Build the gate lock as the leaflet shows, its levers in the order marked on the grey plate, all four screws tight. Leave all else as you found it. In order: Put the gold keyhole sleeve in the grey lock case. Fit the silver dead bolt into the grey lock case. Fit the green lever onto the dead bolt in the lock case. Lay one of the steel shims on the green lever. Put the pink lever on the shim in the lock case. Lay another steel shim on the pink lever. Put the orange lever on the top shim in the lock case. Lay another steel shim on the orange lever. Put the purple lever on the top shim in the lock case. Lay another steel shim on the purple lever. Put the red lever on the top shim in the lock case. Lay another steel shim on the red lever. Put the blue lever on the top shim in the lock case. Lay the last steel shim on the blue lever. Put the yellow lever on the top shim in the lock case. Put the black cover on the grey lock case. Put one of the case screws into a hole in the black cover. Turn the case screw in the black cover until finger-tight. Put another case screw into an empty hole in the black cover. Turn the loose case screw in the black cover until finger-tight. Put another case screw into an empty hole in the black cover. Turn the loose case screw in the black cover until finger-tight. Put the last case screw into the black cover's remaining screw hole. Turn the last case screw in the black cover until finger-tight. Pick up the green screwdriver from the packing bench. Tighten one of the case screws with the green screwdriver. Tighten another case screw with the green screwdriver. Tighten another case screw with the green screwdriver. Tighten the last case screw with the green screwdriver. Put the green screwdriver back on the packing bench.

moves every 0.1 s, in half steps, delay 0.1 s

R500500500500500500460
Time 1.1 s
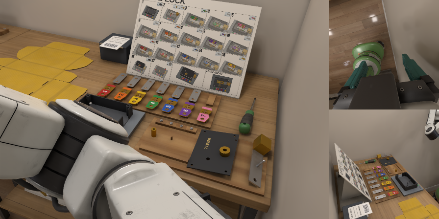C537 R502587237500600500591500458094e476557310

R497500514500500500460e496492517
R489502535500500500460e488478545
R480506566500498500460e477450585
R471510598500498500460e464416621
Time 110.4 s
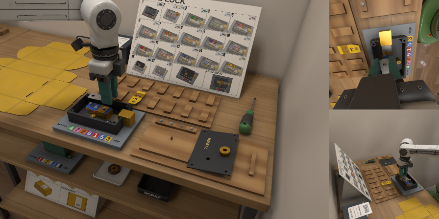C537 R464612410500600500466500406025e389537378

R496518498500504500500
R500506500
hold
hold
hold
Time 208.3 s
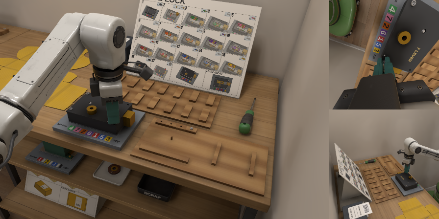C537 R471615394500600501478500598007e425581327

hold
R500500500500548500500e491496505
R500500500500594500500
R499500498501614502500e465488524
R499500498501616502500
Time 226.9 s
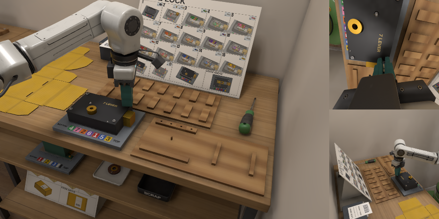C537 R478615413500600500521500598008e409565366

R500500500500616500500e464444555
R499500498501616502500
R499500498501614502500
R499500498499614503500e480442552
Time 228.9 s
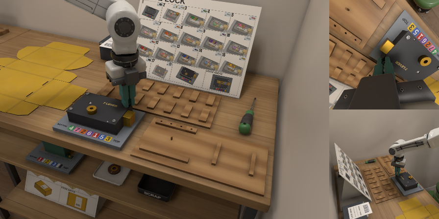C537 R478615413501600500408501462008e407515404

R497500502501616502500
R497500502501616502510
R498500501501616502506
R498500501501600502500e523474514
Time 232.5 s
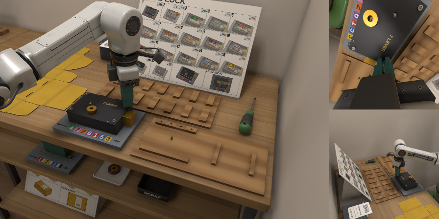C537 R478616413500600500468500595008e415571359

hold
hold
hold
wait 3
R501498502501546502500
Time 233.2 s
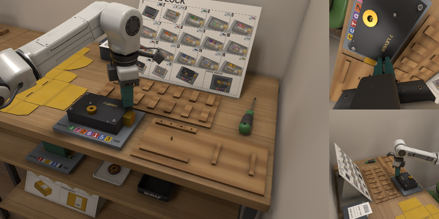C537 R478616413500600500469500595008e415571359

R501498502501594502500e459458549
R501498502502614499500
R500498500500616500500e459444556
R502498499500616500500
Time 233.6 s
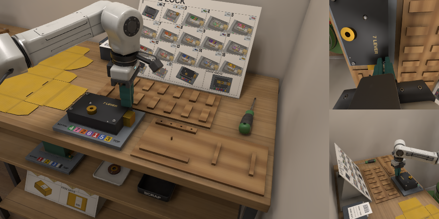C537 R478616413500600500541500591008e407561369

R502498499500616500500
R501498497500614500500e476442552
R501496497500614500500
R501496497500614500500
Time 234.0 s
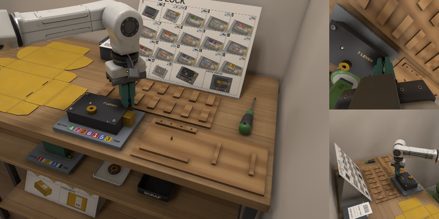C537 R478616413501600500595499530008e402549380

R499496498500616500500e492442547
R498496497499616503500
R498496497501614502500
R498496497501614502500
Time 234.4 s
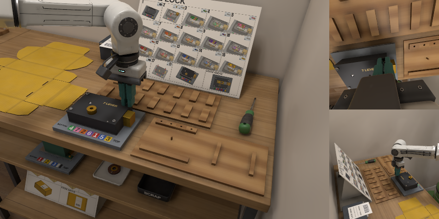C537 R478616413501600501591500458008e401540387

R498496497499616503500e506444541
R496496498499616503500
R496496498499614503500
R496496498499614503500e512450535
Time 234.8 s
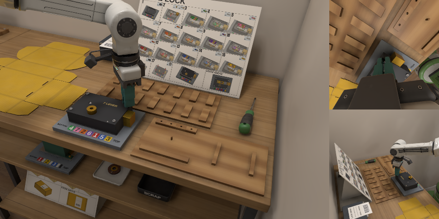C537 R478616413501600500519500402008e402528396

R494496499501614502500
R496496500501614502500
R496496500501616502500e520454528
R496496500501616502500
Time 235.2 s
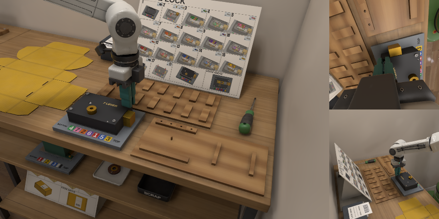C537 R478616413501600500439500420008e405518402

R497496502501614502500
R497496502501614502500e522456524
R497496502503616501500
R497496502503616501500
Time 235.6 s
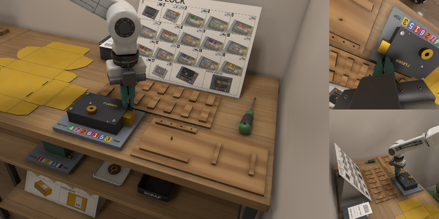C537 R478616413501600499402501481008e409512406

R498496504503614501510
R499496503501614502506
R499496503501600502500e524468516
R499496503503522501500
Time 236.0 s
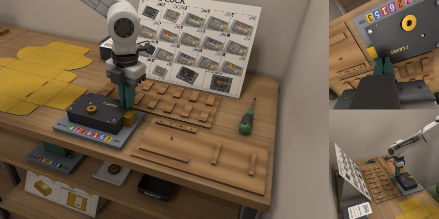C537 R478616413500600499420500560008e413506409

R499496503502438499500
R500498500500394500500
R500500500500384500500e479530485
R500500500500384500500
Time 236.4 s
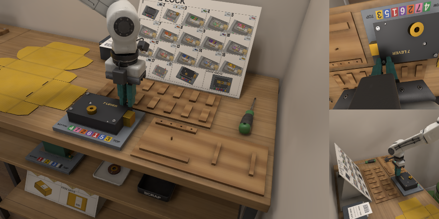C537 R478615413500600500401500511014e411508408

R499500498500386500500
R500500500500386500500e484536482
R502500499500384500500
R500500500500384500500
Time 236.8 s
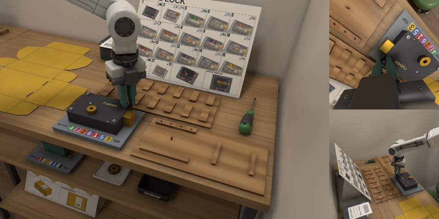C537 R478615413500600500419500442014e407514405

R499498498500386500500e484538477
R500500500500386500500
R500500500500386500500
R500500500500384500500e487544471
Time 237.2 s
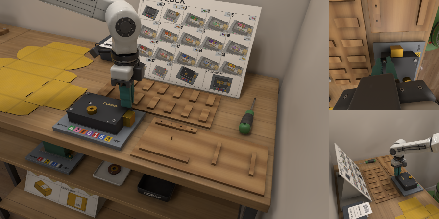C537 R478615413501600500489500401014e403522400

R500498500500384500500
R500500500498386501500
R499500498498386501500e496548467
R499500498500386500500
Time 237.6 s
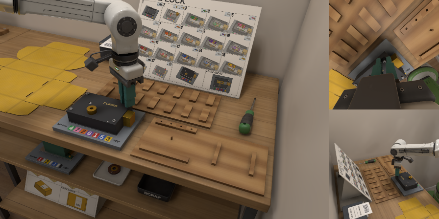C537 R478615413500600500567500426014e401532393

R500500500500384500500
R502500499500384500500e504552460
R502500499500386500500
R500498500500386500500
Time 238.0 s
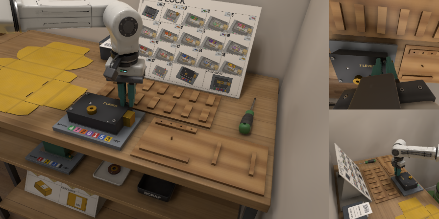C537 R478615413500600500599500511014e401546382

R500498500500386500500e515554456
R500500500501386502500
R500500500500384500500
R502500499500384500500e528552450
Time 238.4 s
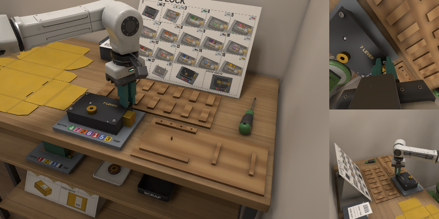C537 R478615413500600500566500575014e404555375

R502500499500386500486
R500500500500386500500
R499500498500394500500e541546451
R499500498500432500500
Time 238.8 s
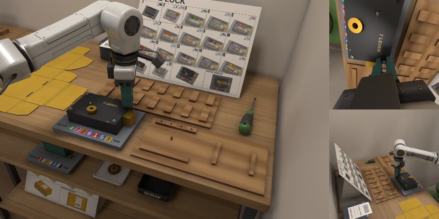C537 R478615413501600500480500598014e413569361

R500498500501474502500
R500498500
hold
hold
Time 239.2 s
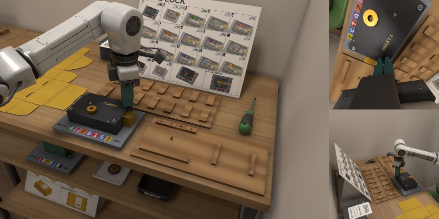C537 R478615413500600500468500595007e415570360

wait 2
R500498500500548500500
R500498500500594500500e460458546
R500498500500614500500
R500498500500614500500
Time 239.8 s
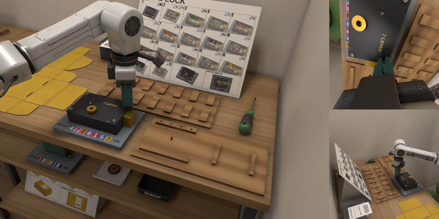C537 R478615413500600500511500599007e408563367

R500498500500616500500e466442556
R500498500500616500500
R499498498501614502500
R499498498501614502500e485442552
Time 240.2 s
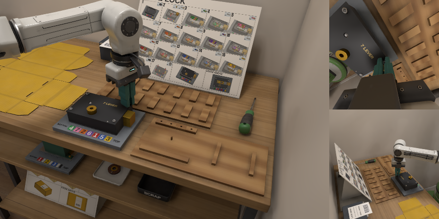C537 R478615413501600500582499558007e402552378

R499498498499616503500
R499498498498616501500
R499498498500614500500e497444544
R498498497501614502500
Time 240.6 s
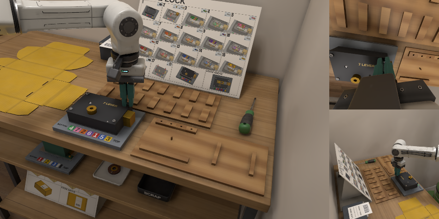C537 R478615413501600500599499488007e401543385

R498498497501614502500
R496498498499616503500
R496498498499616503500e510446539
R496498498501614502500
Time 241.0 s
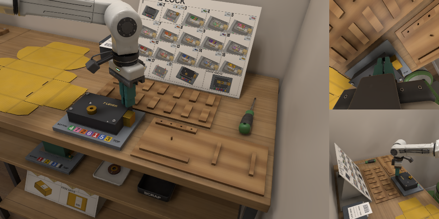C537 R478616413501600500548500412007e402529395

R497498499501614502500
R497498499501616502500e517452532
R496498500501616502500
R496498500501614502500
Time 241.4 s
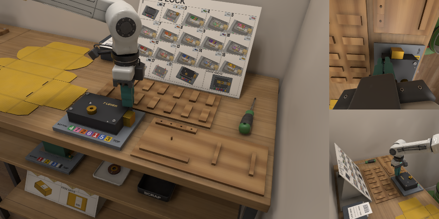C537 R478616413501600500467500406007e405520401

R496498500501614502500
R497498502501614502500e523456526
R497498502501616502500
R497498502503616501500
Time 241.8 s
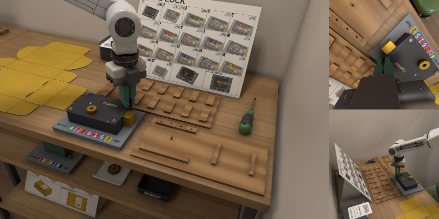C537 R478616413501600499412500452007e408514405

R497498502503614501500
R498498501503614501510e526462519
R498498501501616502506
R498498501501600502500
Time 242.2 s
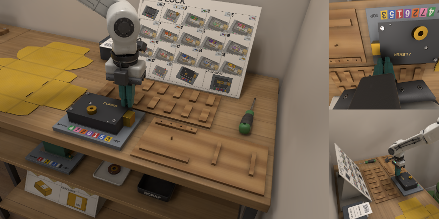C537 R478616413501600500410501543007e414504410

R498498501500522500500
R500498500500438500500
R500500500500394500500e480528487
R500500500500384500500
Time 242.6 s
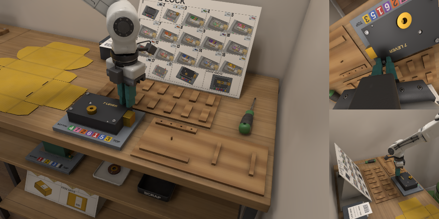C537 R478615413500600500414500551013e413505410

R500500500500384500500
R500498500500386500500e483530484
R502498499500386500500
R501500497500384500500
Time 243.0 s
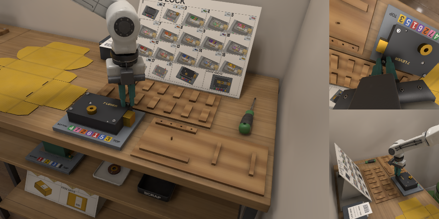C537 R478615413501600500408500460013e408513405

R500500500500384500500
R500500500500386500500e484538477
R500500500500386500500
R500500500500384500500
